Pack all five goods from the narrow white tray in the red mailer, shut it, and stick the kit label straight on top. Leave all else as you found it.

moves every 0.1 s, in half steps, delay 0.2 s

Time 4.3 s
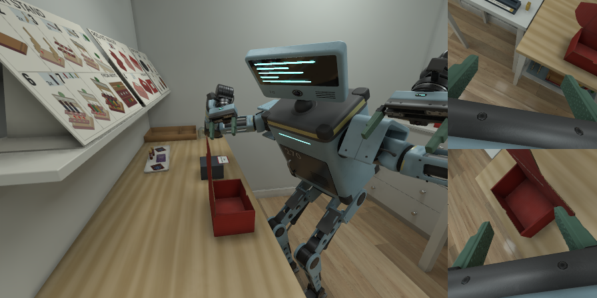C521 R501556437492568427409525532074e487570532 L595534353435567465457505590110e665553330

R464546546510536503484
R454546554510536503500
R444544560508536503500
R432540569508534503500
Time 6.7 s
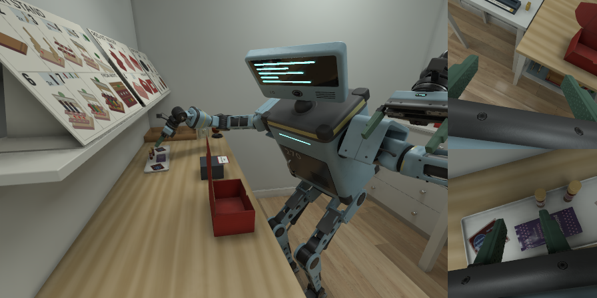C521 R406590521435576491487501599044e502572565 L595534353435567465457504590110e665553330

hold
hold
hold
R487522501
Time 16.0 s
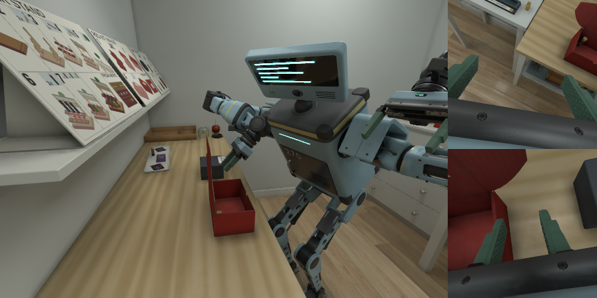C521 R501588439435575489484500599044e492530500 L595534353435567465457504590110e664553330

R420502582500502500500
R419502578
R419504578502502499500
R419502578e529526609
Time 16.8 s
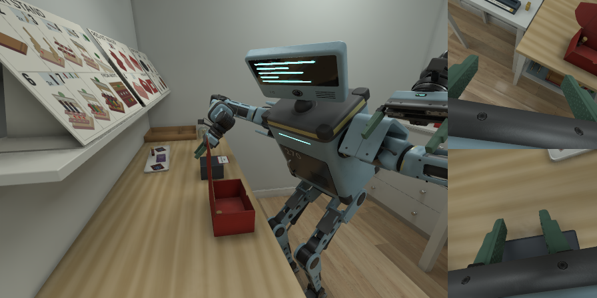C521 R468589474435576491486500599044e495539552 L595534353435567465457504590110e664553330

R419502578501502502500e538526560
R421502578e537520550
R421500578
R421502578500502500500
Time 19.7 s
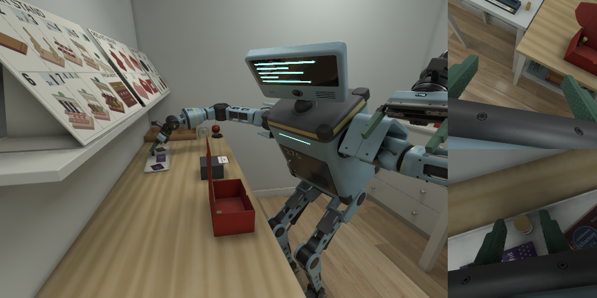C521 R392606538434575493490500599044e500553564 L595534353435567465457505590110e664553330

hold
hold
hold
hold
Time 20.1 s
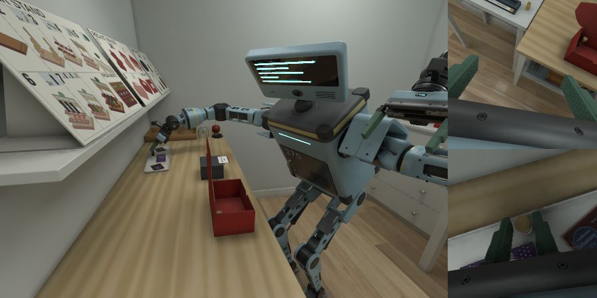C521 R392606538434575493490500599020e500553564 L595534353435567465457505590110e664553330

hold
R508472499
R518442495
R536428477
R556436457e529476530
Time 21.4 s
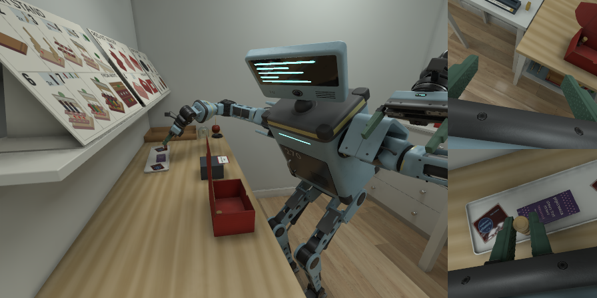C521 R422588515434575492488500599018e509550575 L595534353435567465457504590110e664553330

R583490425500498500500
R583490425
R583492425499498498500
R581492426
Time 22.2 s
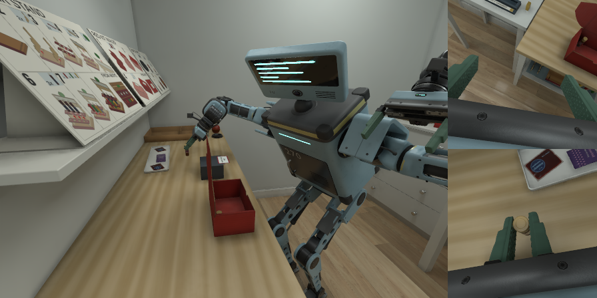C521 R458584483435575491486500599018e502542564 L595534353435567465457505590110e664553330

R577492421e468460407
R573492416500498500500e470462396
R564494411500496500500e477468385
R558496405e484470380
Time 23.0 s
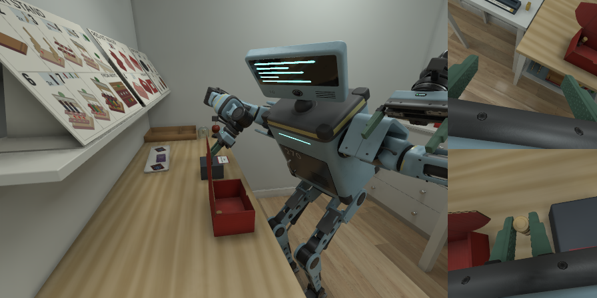C521 R488581447435575490484500599018e491527520 L595534353435567465457505590110e664553330

R515502394500496500500
R510502398498494501500
R505502423
R500500451
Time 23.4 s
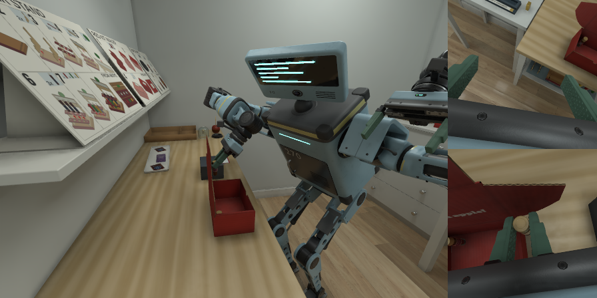C521 R493581424435575488481499598018e494526496 L595534353435567465457505590110e664553330

R500500477
hold
hold
hold
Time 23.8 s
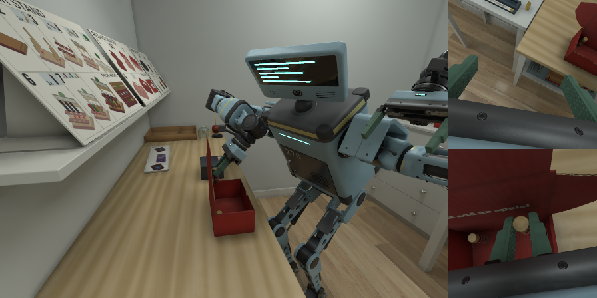C521 R494581411435575487480500598018e497527486 L595534353435567465457505590110e664553330

hold
R498526501
R494556500
R492580501e489536494
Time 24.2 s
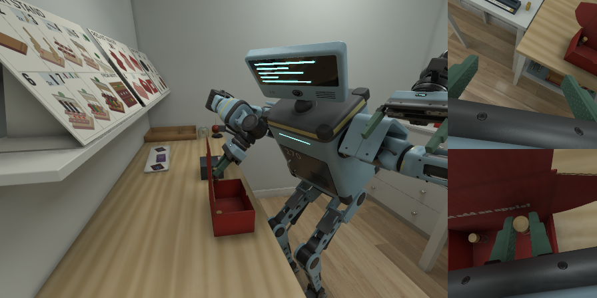C521 R493581411435575486480500598018e497527486 L595534353435567465457505590110e664553330

R492588501e490540491
R496574500500498500500e492540490
R497554499e495528493
R498536501
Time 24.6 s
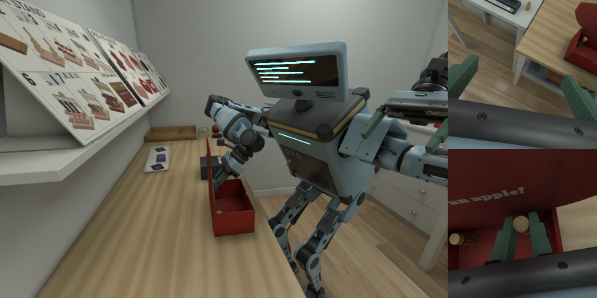C521 R492597412435575487480500598018e495535485 L595534353435567465457504590110e664553330

R500526500500500500512
R500514500
hold
hold
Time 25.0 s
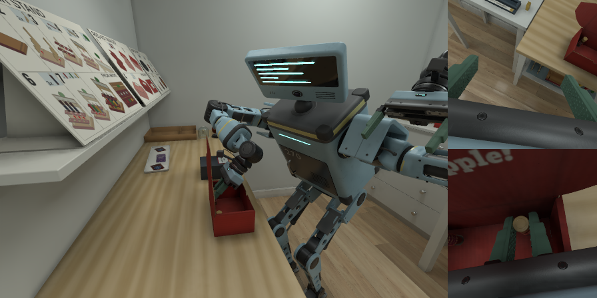C521 R492606412436575486479500598019e494540483 L595534353435567465457505590110e665553330

hold
hold
hold
R510472503
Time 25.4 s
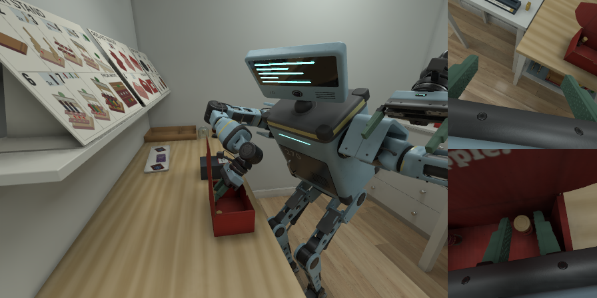C521 R492606412436575486479500598030e494540483 L595534353435567465457505590110e665553330

R519442505
R528416511
R531406518500498500530e510444520
R530408538500492500500e504442544
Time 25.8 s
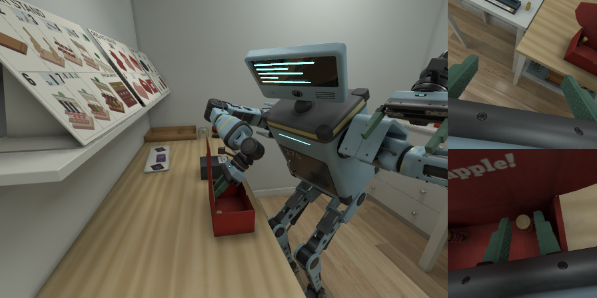C521 R494600412436575486479500598030e494537484 L595534353435567465457505590110e664553330

R524418557501486502540e498446567
R514436576501482502540
R500452588501482502531
R474474594501488502500
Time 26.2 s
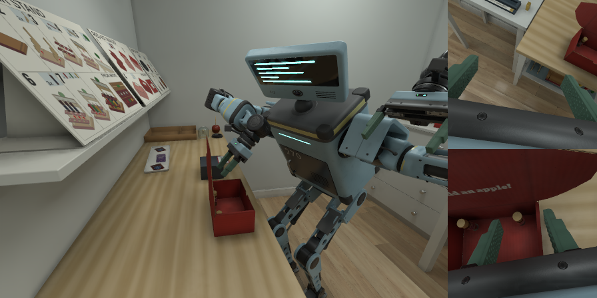C521 R500581420436575482473500596062e495525493 L595534353435567465457504590110e664553330

R452496593500492500500e489514628
R438508590500496500500e495526631
R435514587500496500500e504536627
R434516585e513544622
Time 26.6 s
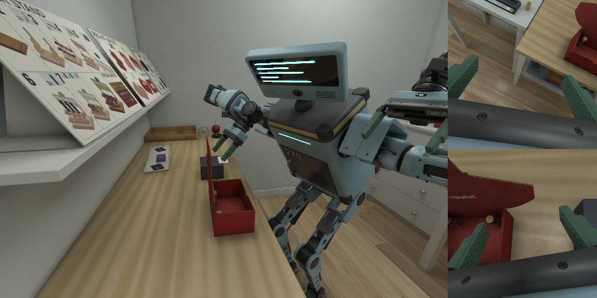C521 R495575439437574475463500593093e492524518 L595534353435567465457504590110e664553330

R435516587500498500500e523548622
R433516588501498502500e533550618
R435516587501498502500e542548608
R434516585500498500500e549546599
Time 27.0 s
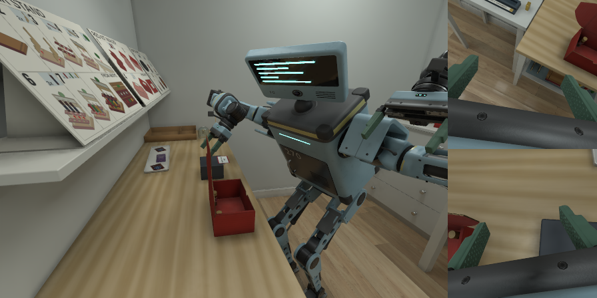C521 R481578458438574473461501592093e494533546 L595534353435567465457504590110e664553330

R434516585500498500500
R435514587500496500500
R435516587
R435514587501498502500
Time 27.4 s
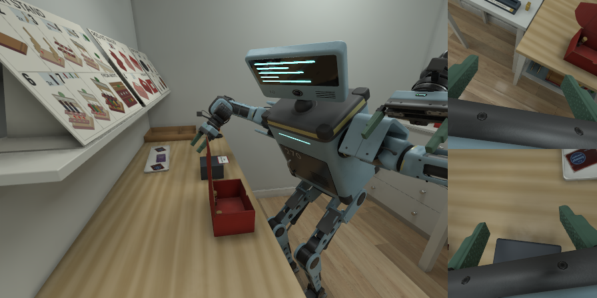C521 R467581476438573472459500591093e504544568 L595534353435567465457504590110e664553330

R435516587501498502500
R435516587500498500500
R434516585500496500500
R436514585
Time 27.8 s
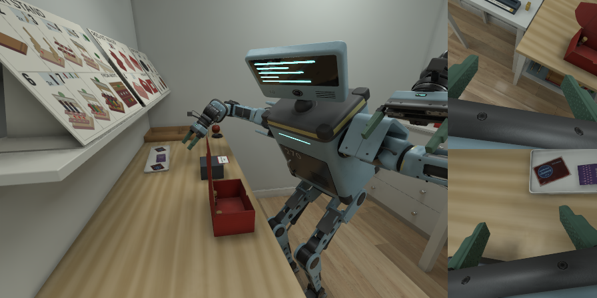C521 R453584495438573471457500590093e516552581 L595534353435567465457504590110e664553330

R437514586500498500500
R435514587501498502500
R435516587501496502500
R436516585
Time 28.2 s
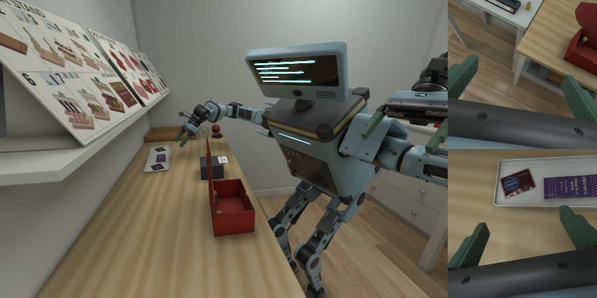C521 R438588514439573469455501589093e523556586 L595534353435567465457504590110e664553330

R434516585500498500500
R436514585500498500500
R436514585501496502500
R436514585
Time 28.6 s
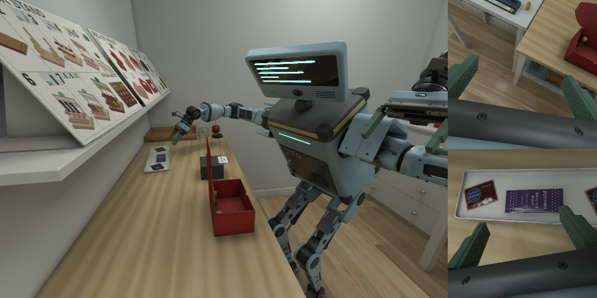C521 R424591532439572468453500588093e524557587 L595534353435567465457504590110e664553330

R436514585501498502500
R436516585502498499500e455484466 Le501500502
R440514579502498499500e447482458
R455506560501498502500e458490463
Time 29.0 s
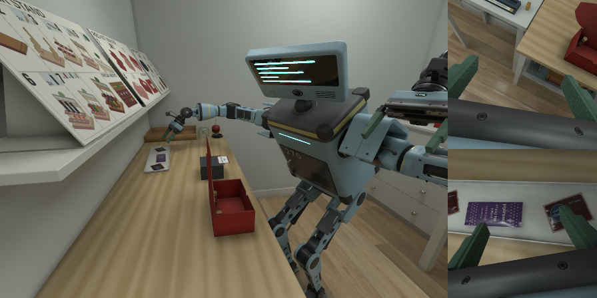C521 R410594551439572466451500587093e518556583 L595534353435567465457504590110e664553330

R472508539e468498474
R486504518
hold
hold
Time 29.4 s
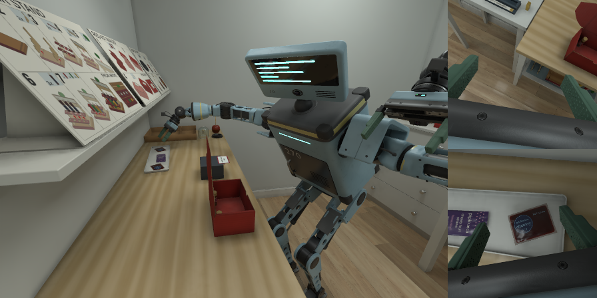C521 R400597564440572465450500587093e509554575 L595534353435567465457505590110e665553330

hold
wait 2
R501500502
hold
hold
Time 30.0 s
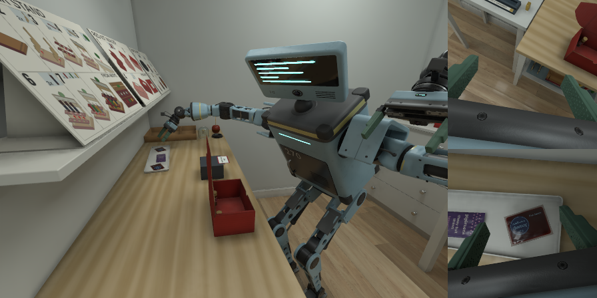C521 R399597564440572465450500587093e508554574 L595534353435567465457505590110e665553330

hold
R495524498
R489550494
R486564491
R485564489
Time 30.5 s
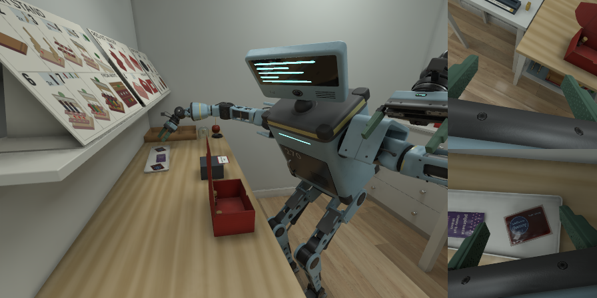C521 R399599564440572466450500587093e508554574 L595534353435567465457504590110e665553330

R489550494
R492532497
R495522498
R497518497
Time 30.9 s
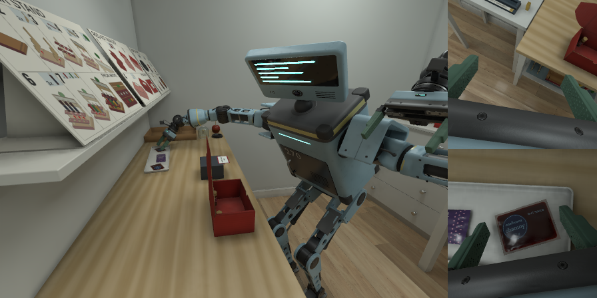C521 R396611563440572466450500587093e504559569 L595534353435567465457504590110e665553330

R500512500
hold
R500512500
hold
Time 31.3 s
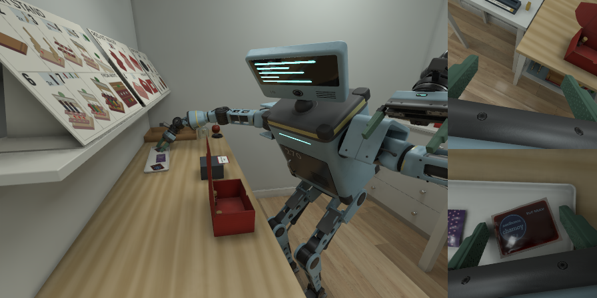C521 R396614562439571465451500587092e503561568 L595534353435567465457504590110e665553330

hold
R500506500
R500500500502498499460
R500498500502498499460
R501498502502500499460
R500500500502500499490
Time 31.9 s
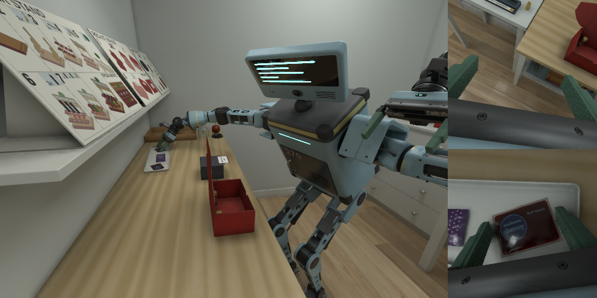C521 R396614562440571465450500587076e503560568 L595534353435567465457505590110e665553330

R500500500500500500490
R500500500500500500490
R501500502500500500490
R500500500500500500490
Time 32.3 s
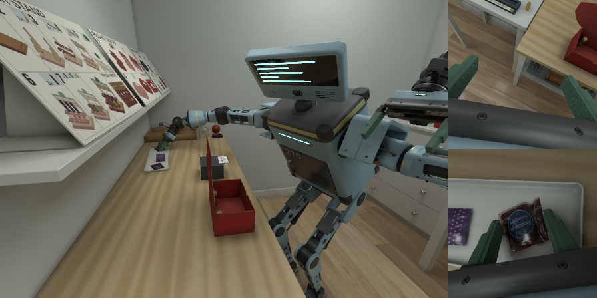C521 R396613562440572465450500587047e503560568 L595534353435567465457505590110e665553330

R500500500500500500490
R500500500500500500490
R500500500500500500490
R500500500500500500490
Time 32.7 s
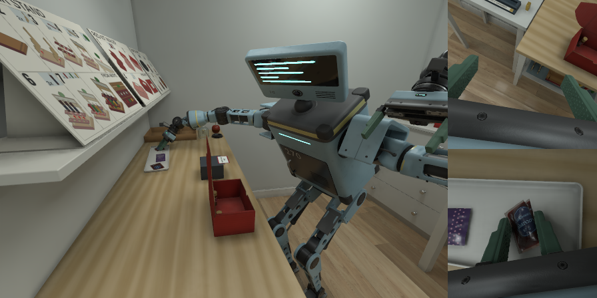C521 R396613562440572465450500587032e503560568 L595534353435567465457505590110e665553330

R500502500500500500495
hold
hold
hold
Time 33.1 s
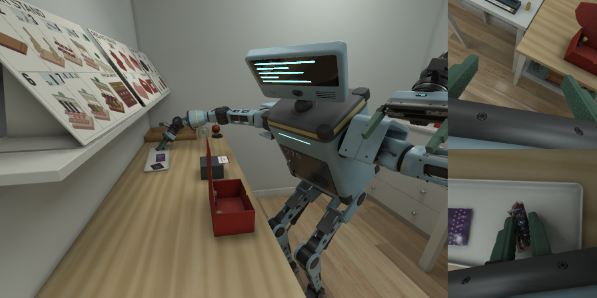C521 R396613562440572465450500587017e503560568 L595534353435567465457504590110e665553330

hold
hold
R498502501500500500497
R498502501500500500508
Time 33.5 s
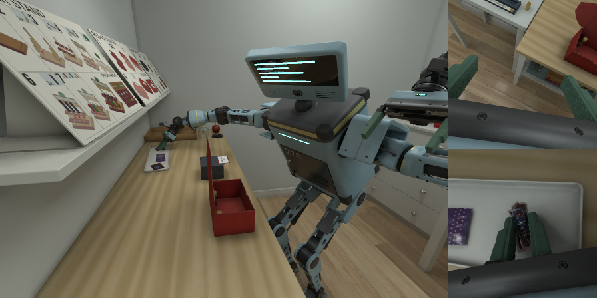C521 R396613562440572465450500587017e503560568 L595534353435567465457504590110e665553330

hold
R500500500502500499497
R500500500502500499496
R500500500500500500508
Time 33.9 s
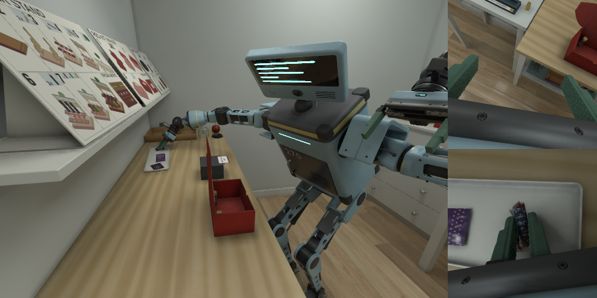C521 R396613562440572465450500587016e503560568 L595534353435567465457504590110e665553330

R500502500500500500497
hold
hold
hold
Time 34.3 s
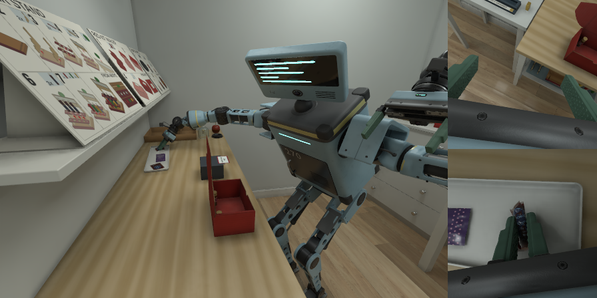C521 R396613562440572465450500587010e503560568 L595534353435567465457504590110e665553330

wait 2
R505472502
R513442499
R531424481502496499500
R548428458504492499500
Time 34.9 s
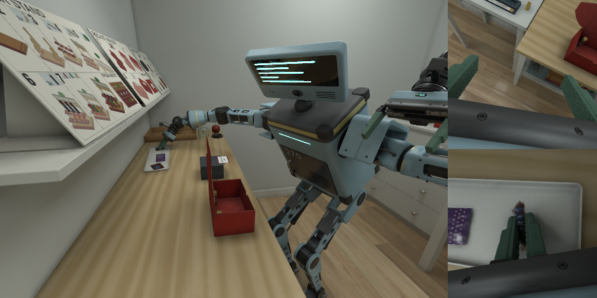C521 R396611562440572465450500586010e504559569 L595534353435567465457505590110e665553330

R560448438504490499500
R567472425503490497500
R571484417503488497500
R571486412506486498500
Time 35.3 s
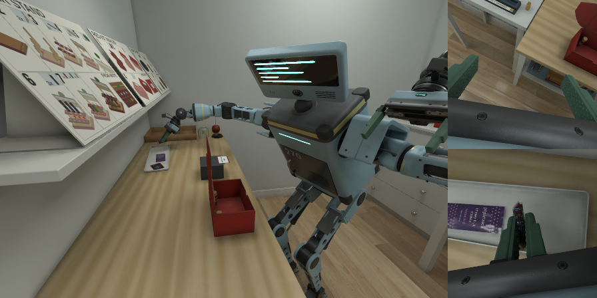C521 R405597554442573464446498584010e513554579 L595534353435567465457505590110e665553330

R571486412505486496500
R570486415503486497500
R570488415503486497500
R572488414505486496500
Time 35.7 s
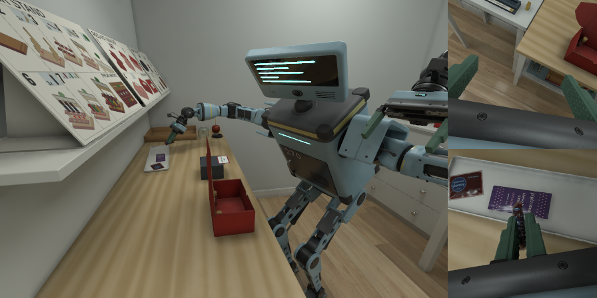C521 R421594536447576462439496579010e521556585 L595534353435567465457505590110e665553330

R572488414505488496500
R570488415505488496500
R570488415505486496500
R570486415506486498500
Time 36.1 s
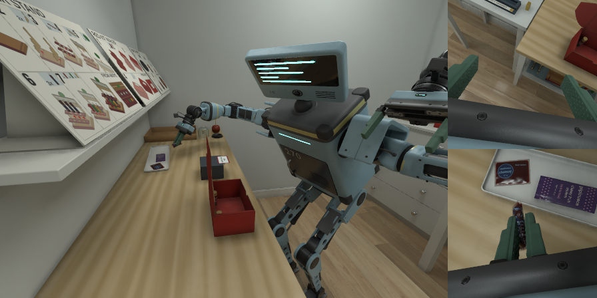C521 R437591518452578460431495573010e523556586 L595534353435567465457505590110e665553330

R570486415504486499500
R572488414503486497500
R570488415505488496500e468474474 Le501500502
R570488415505488496500
